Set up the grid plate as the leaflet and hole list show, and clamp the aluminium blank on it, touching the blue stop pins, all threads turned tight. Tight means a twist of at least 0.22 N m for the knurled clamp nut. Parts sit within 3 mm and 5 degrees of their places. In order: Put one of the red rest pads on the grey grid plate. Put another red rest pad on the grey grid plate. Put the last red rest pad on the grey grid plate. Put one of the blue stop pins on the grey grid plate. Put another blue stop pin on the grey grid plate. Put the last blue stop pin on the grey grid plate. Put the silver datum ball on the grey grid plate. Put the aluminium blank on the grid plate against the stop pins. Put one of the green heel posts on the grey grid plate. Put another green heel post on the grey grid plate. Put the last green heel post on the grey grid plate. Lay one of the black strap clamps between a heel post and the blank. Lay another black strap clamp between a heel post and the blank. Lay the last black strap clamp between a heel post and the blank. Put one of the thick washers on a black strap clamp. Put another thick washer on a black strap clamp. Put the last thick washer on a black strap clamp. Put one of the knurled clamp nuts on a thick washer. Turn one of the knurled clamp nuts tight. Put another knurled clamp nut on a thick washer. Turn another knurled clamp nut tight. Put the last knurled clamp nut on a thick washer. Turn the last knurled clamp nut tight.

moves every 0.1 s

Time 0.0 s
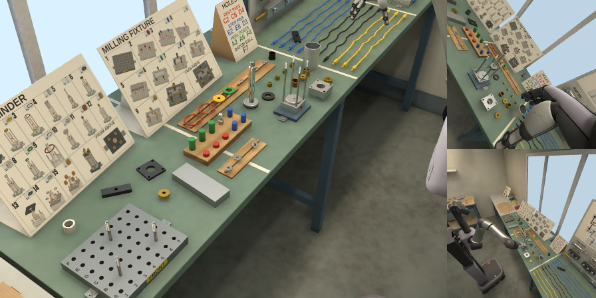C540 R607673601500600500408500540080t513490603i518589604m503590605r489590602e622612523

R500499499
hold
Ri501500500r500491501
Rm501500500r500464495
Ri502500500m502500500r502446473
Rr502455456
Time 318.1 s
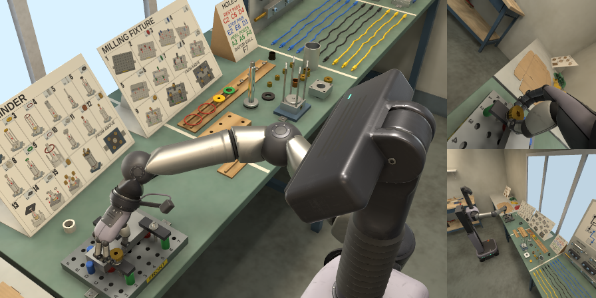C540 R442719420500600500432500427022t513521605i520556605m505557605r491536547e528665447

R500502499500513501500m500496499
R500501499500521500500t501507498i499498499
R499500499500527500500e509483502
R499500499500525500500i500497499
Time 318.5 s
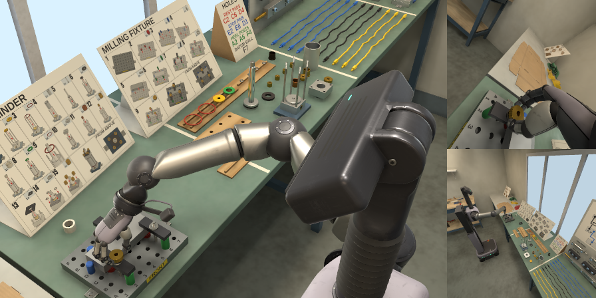C540 R442720420500600500419500442023t513521604i520556605m505557605r491536547e531662448

R499500499500519500500
R499500500500512500500t500503500i500499500m500499500
Rt500499500i500501500m500501500
Rt500498500i499503500m500503500
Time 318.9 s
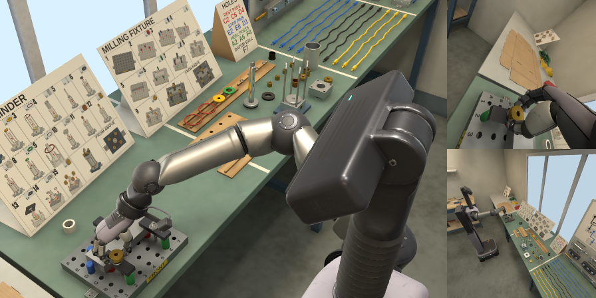C540 R442720420500600500410500457024t513520605i520557605m505557605r491536547e532658447

R500500499t500497500i499504500m500504500
Rt500496500i500505500m500505500
Rt500496500i500504500m500504500r500499503
Rr500498505
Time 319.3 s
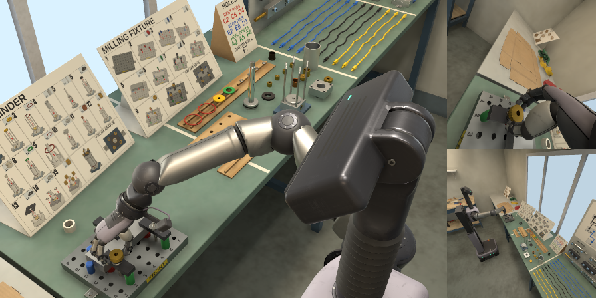C540 R442720420500600500410500457033t513516605i520562605m505562605r492536548e532658447

Ri500502500r500498506
Rr500499505
hold
Rr500500502
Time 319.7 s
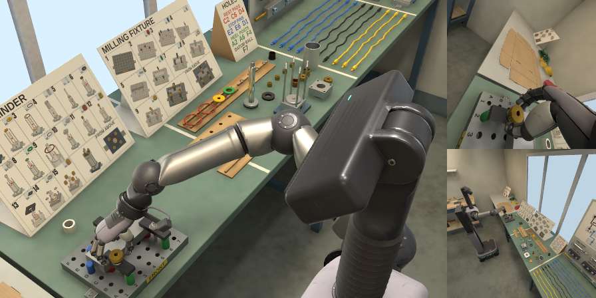C540 R442720420500600500410500457036t513515605i520563605m505563605r492534555e532658447

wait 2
R497499496
R495498493
R493498489
R493499486
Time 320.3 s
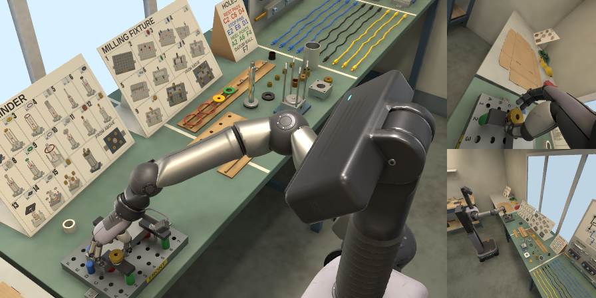C540 R440720419500600500410500457037t513514605i520563605m505563605r492534555e530658446

R492499486t500501500
R490499486t500504500
R486499489t501507500
R484499493t500510499
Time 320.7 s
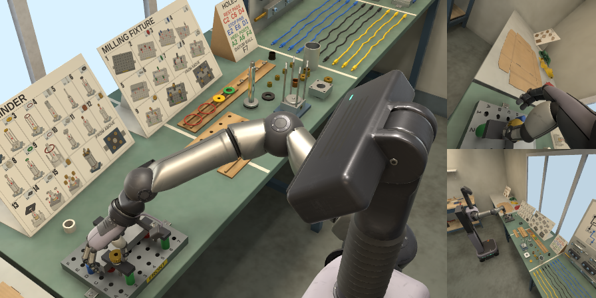C540 R438720415500600500410500457043t514507605i520563605m505563605r492534555e527657444

R483500500t499512499
R485500507t496512499
R489500513t494509499
R494500517t492505499
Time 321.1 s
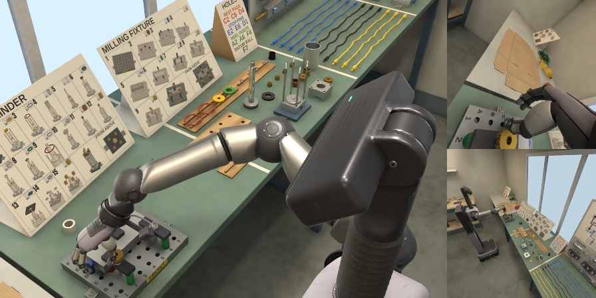C540 R433720415500600500410500457030t518521604i520563605m505563605r492534555e524659442

R502501517t491500499
R508501515t493496500
R513501510t494493501
R516500505t497490501
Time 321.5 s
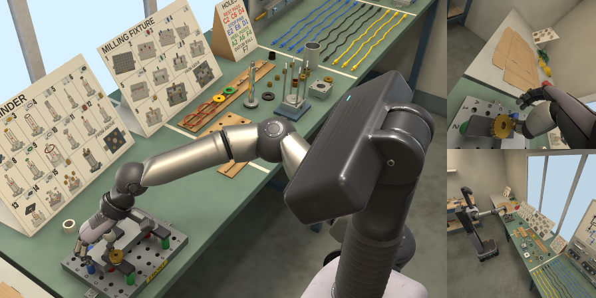C540 R434720420500600500410500457025t509526602i520563605m505563605r492534555e525659444

R517500498t500488502e515499509
R516500492t503487502e512498507
R512500486t505488502e506497503
R507500483t509492501
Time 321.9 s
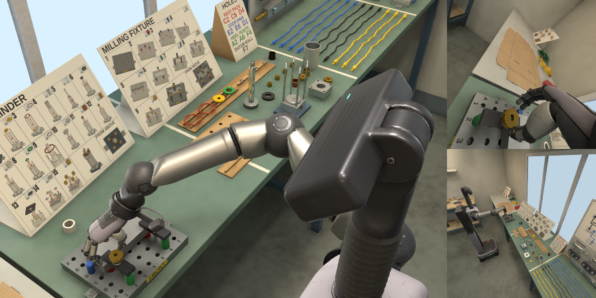C540 R439720420500600500410500457039t505512604i520563605m505563605r492534555e529659446

R499500482t510497501
R493499483t509502501
R488499488t506505500
R485499494t503508500
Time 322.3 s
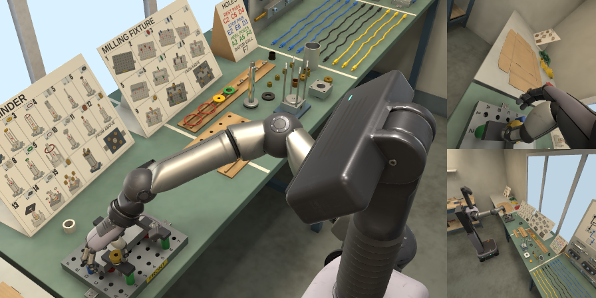C540 R438720415500600500410500457045t515505605i520563605m505563605r492534555e527658444

R485500500t501510500
R486500506t498512499
R489500512t496511499
R494500517t495509499
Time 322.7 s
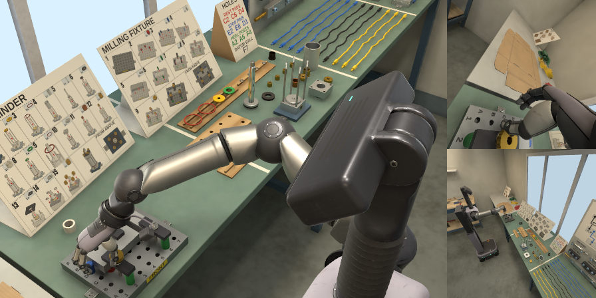C540 R433720415500600500410500457034t522516604i520563605m505563605r492534555e524659442

R501501518t493504500
R507501516t491499501
R513501512t489494501
R517501507t489489502
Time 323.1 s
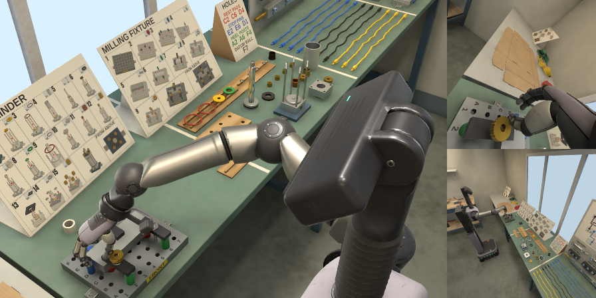C540 R433720419500600500410500457022t515529602i520563605m505563605r492534555e525660444

R518502500t492484502
R518502494t497481502
R513501487t502482502
R507500483t505487501
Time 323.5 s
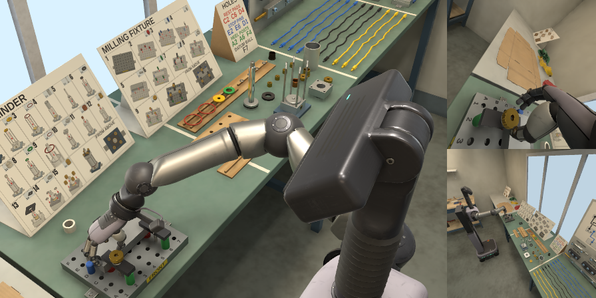C540 R438721420500600500410500457037t503513603i520563605m505563605r492534555e529658446

R499499482t508493501
R494500484t510499501
R489500488t511504501
R486500493t509509501
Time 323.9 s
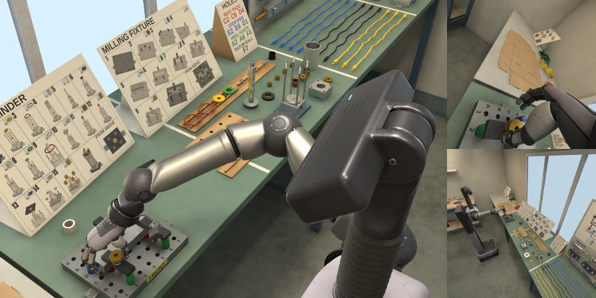C540 R438721415500600500410500457049t511502604i520563605m505563605r492534555e527657444

R484500499t506512500e489510495
R485500505t502515500
R489500512t498516499
R494500516t496513499
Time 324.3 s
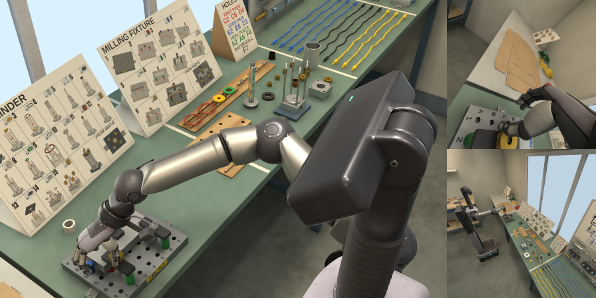C540 R433720415500600500410500457037t524513604i520563605m505563605r492534555e524660442

R501501518t493508500
R507501517t492502500
R513501513t490496501
R516502508t488490502
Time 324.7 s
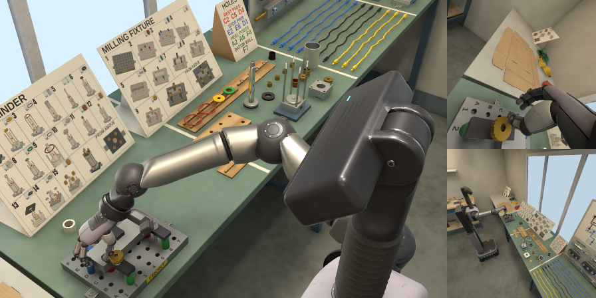C540 R434720420500600500410500457019t516531601i520563605m505563605r492534555e526660445

R514502504t488485503
Rt492480503
Rt497477503
R504501499t501481502
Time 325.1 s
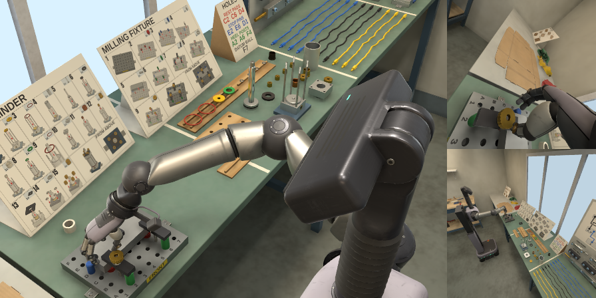C540 R437721421500600500410500457033t504517603i520563605m505563605r492534555e528660445

Rt505487501
Rt506499501
R502499497t506506500
R506499494t504508500
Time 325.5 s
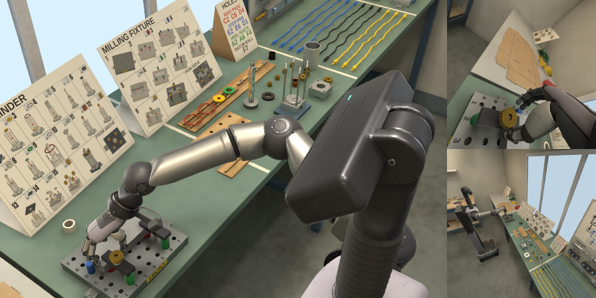C540 R437721421500600500410500457042t510509605i520563605m505563605r492534555e528660446

R508499490t502507500
R506499485t503506500
R501499482t505506500
R495499481
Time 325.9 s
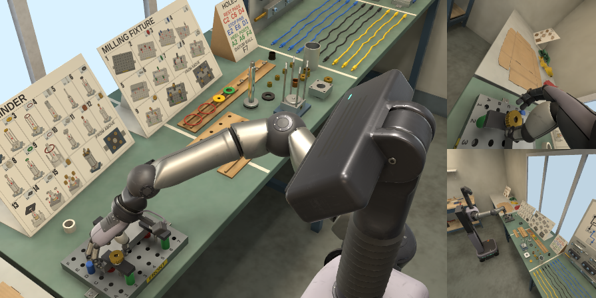C540 R439721417500600500410500457042t510509605i520563605m505563605r492534555e528657445

R490499484t506509499
R485499489t504512499
R483500496t501513499
R484500504t498511499
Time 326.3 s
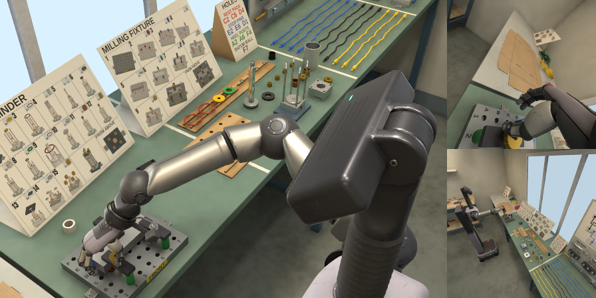C540 R436721414500600500410500457035t518515605i520563605m505563605r492534555e525658443

R488500510t496507499
R492500514t494503499
R498500515t493499500
R504500515t493496500
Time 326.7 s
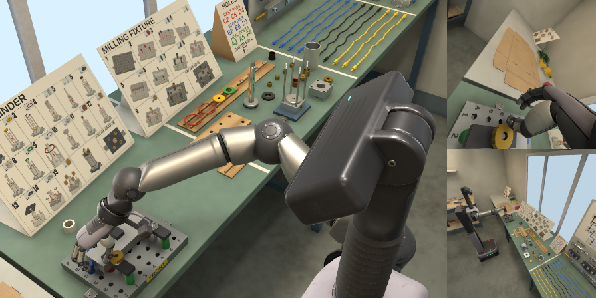C540 R432721417500600500410500457026t516525603i520563605m505563605r492534555e524660442

R510500513t494493501
R515501508t495490501e515502510
R517501502t497487502
R518501495t500485502
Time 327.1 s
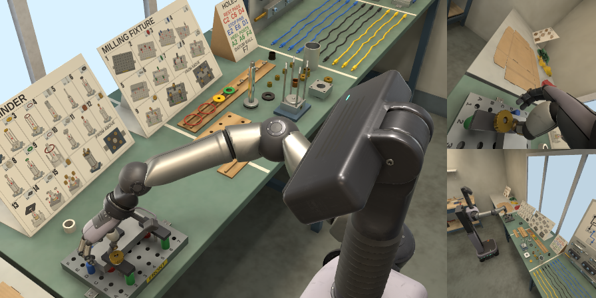C540 R436721421500600500410500457030t506521603i520563605m505563605r492534555e528660446

R514500489t504486502
R509500484t507490501
R502500482t509495501
R495499482t508500501
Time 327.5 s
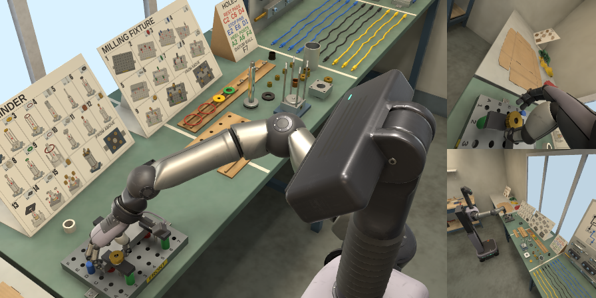C540 R439721417500600500410500457043t510507604i520563605m505563605r492534555e529658446

R490499486t506503500
R486499491t504506500
R485500497t501508500
R485500504t498509500
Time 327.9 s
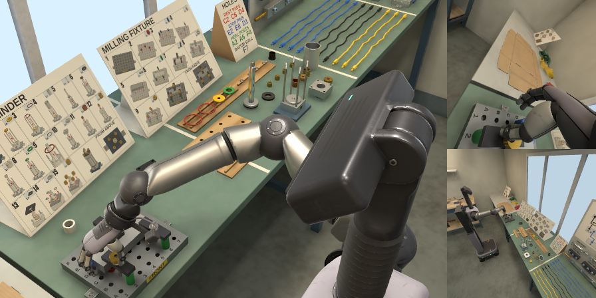C540 R436721414500600500410500457044t519507605i520563605m505563605r492534555e525658443

R488500509t496511500
R492500515t494510500
R494500518
R494501519t491502500
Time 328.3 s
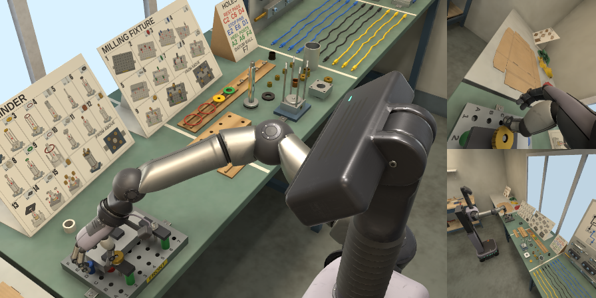C540 R432721416500600500410500457029t521522604i520563605m505563605r492534555e523660442

R497501518t489497500
R504501516t489493500
R512500511t496494500
R520499506t501496500
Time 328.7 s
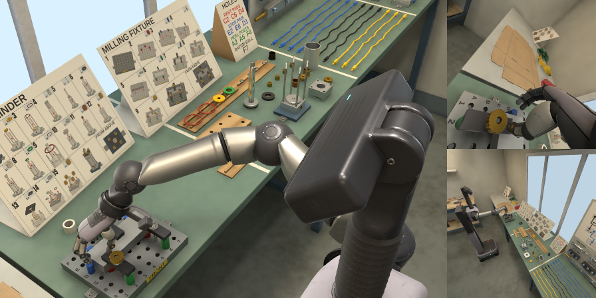C540 R433721422500600500410500457033t509518604i520563605m505563605r492534555e525662444

R525499499e522496513
R525499491
R520499487t501499500
R512499490
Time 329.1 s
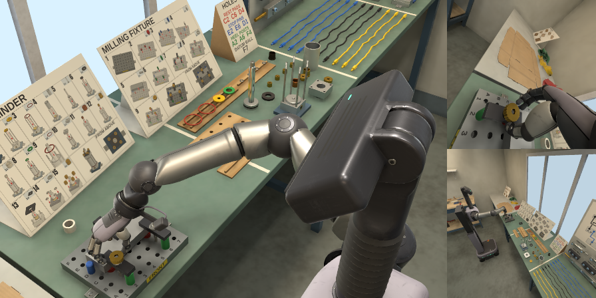C540 R440721421500600500410500457035t512515604i520563605m505563605r492534555e531660447

hold
hold
hold
hold
Rt500508500i500493500m500492500
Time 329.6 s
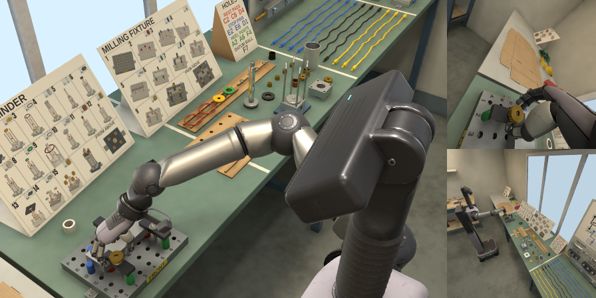C540 R442721420500600500410500457035t512515604i520563605m505563605r492534555e532659448

Rt500512500i500489500m500488500
Ri500489500
Rt501505499i500499500m500498499
Rt502516495i499496498m500495496r500500498
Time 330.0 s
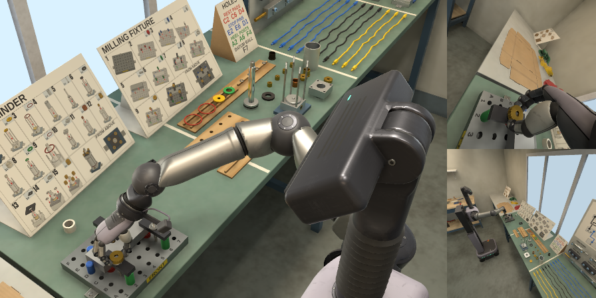C540 R442721420500600500410500457023t512522605i520557605m505557605r492534555e532659448

Rt503526490i498491496m500490494
Rt503526490i498489497m500488495r500500497
Rt503526490i498486496m500486495
Rr500500498
Ri499486496r500500498
Rr500500498
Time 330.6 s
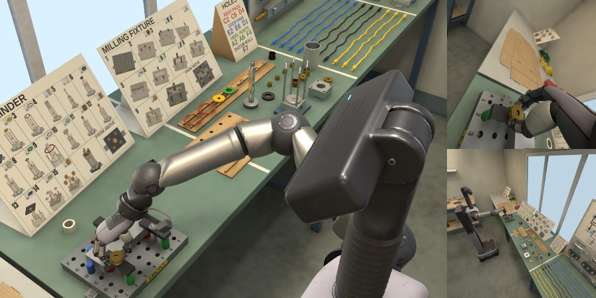C540 R442721420500600500410500457020t512523604i520557605m505556605r492534551e532659448

hold
R500499498500502500500r500500498
R500499498500506500500
R500499498500514500500
R500499498500525500500t504527489r500501498
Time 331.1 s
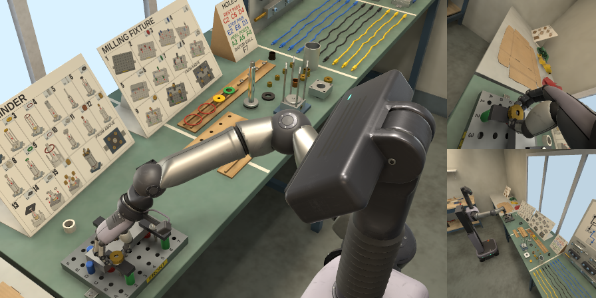C540 R442721420500600500406500466020t511523604i520556605m506556605r492534549e532654446

R500499498500535500500e493461482
R500499498500542500500
R500499498500545500500e485465474
R500499498500548500500t508527489r500501499
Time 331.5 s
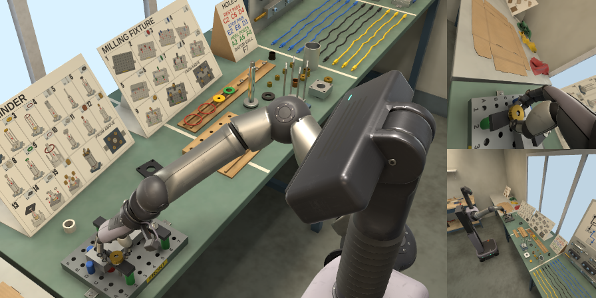C540 R442721420501600500400501505020t509523604i521556605m506556605r492535547e529644440

R500499499500549501500
R500499499500548501500e478491476
R500499499500545501500
R500499499500540500500t511526489r500501500
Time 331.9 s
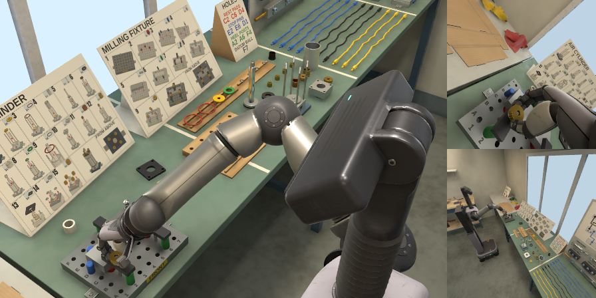C540 R442721420500600500417500555019t507524604i521555605m506557605r492536547e522640432

R500499500500535500500
R500499500500532500500t514526489m498485493
R500499500500530500500e483504484
R500499499500530500500t516527489
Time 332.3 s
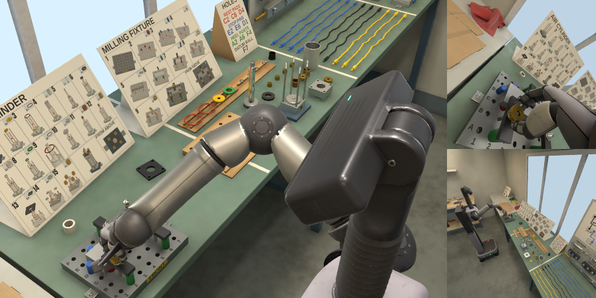C540 R441721420500600500443500582019t506524603i521555605m505557605r492536547e516640426

R501499499500530500500
R501499499500529500500
R501499499500526500500t518528488m500486494e486509487
R501499499500521499500
